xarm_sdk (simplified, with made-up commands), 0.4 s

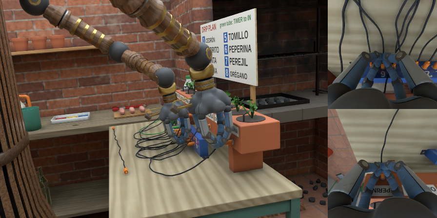R 703 -411 127, 16 0 -99, 71 69 11, 3, tips 0 -11 177, 8 -1 176, 2 11 176, -9 -2 175. L 653 -85 43, 17 0 -99, -70 70 -12, 2, tips 0 12 178, 9 2 176, 2 -10 177, -9 3 176. Base. Camera 403 -1271 434, 15 97 -20, 98 -17 -9
right.set_servo_cartesian([703.4, -410.9, 127.3, 173.4, 6.6, 133.4])
right.set_gripper_position(11)
right.move_thumb(0.0, -11.3, 176.8)
right.move_index(8.1, -0.9, 175.8)
right.move_middle(1.7, 10.8, 176.3)
right.move_ring(-9.1, -2.4, 175.0)
left.set_servo_cartesian([652.5, -84.7, 42.6, -173.3, 6.8, -134.2])
left.set_gripper_position(10)
left.move_thumb(0.0, 12.4, 178.1)
left.move_index(8.8, 2.2, 176.4)
left.move_middle(2.4, -9.5, 176.6)
left.move_ring(-9.1, 3.0, 176.0)
base.move(0.0, 0.0, 0.0)

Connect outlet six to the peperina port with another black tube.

right.set_servo_cartesian([713.9, -410.7, 128.2, 171.9, 8.1, 133.4])
right.set_gripper_position(0)
right.move_thumb(0.0, 12.8, 159.7)
right.move_index(-24.7, -0.4, 148.9)
right.move_middle(0.3, -22.6, 148.6)
right.move_ring(22.2, -0.2, 149.5)
left.set_servo_cartesian([662.8, -82.7, 42.2, -171.9, 8.3, -134.1])
left.set_gripper_position(0)
left.move_thumb(0.0, -14.6, 159.1)
left.move_index(-24.5, 0.0, 149.1)
left.move_middle(0.2, 25.3, 147.9)
left.move_ring(23.8, 0.0, 149.7)
